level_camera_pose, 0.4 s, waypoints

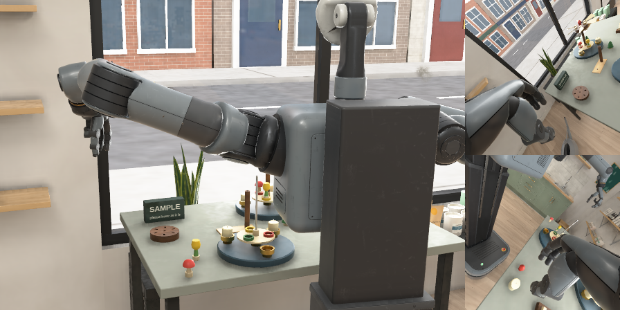R 417 488 1599, 0 100 0, -94 0 -35, 46, tips 17 16 123, 26 78 125, 6 78 125, -13 40 66. L -350 358 1518, 0 100 1, -10 1 -100, 48, tips 17 -15 124, 26 -79 125, 6 -79 125, -13 -40 67. Base. Camera 670, 0 24 97, 100 -1 0
R604622650500600500406500465046t500500500i500500500m500500500r500500500 L413589629500600501490501400048t500500500i500500500m500500500r500500500 B500500500

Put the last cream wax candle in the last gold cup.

R605651649500600500406500465046
